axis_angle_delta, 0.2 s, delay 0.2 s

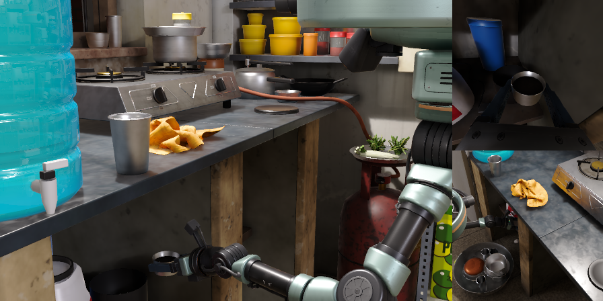R 655 28 573, 89 -30 -34, -32 -95 0, 62. Camera -18 953 1107, 47 -86 -22, -88 -48 0

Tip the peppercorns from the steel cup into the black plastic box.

position: 9.8 -0.3 -1.9; rotation: -0.58 0.11 0.81 11.3; gripper: 4.5
